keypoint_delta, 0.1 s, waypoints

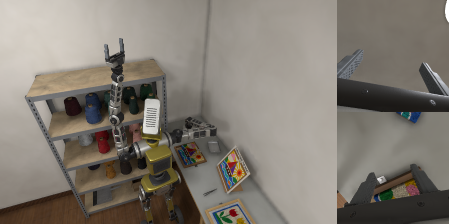R 166 1385 1549, -1 99 12, 100 0 6, 67. L -307 318 1116, 8 -100 -6, -47 1 -88, 110. Base. Camera 1473, -2 58 82, 100 3 0

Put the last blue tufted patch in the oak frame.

R506500531529500549510499459 L500500500 B500500500
